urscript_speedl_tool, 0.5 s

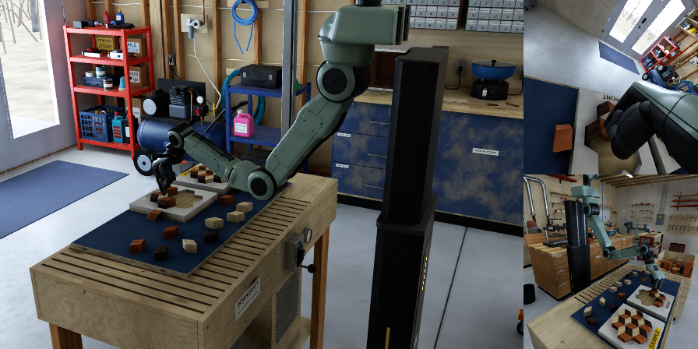R -342 740 1774, 2 100 -2, -58 3 82, 0, tips 28 53 97, 23 58 149, 8 53 90, -13 48 80. Base. Camera 827, 0 36 93, 100 0 0

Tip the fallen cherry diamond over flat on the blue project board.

speedl(in_tool([0.072, -0.063, 0.019, -0.05, 0.00, 0.00]), a=5)
rq_move(255)
set_thumb([0.000, 0.000, 0.000])
set_index([0.001, 0.000, 0.000])
set_middle([0.000, 0.000, 0.000])
set_ring([0.000, 0.000, 0.000])
set_base([0.000, 0.000, 0.000])
